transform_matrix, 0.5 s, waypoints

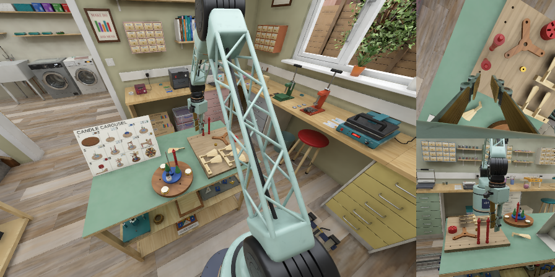R 866 -124 116, -1 1 -100, -94 -33 1, 34. Base. Camera 57 174 758, 69 -32 -65, -42 -91 0
matrix: 0.330 -0.944 -0.014 0.866 -0.944 -0.331 0.014 -0.124 -0.018 0.008 -1.000 0.116; gripper: 0.034
base: 0.000 0.000 0.000

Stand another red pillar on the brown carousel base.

matrix: 0.336 -0.942 0.003 0.890 -0.942 -0.336 -0.003 -0.171 0.004 -0.002 -1.000 0.099
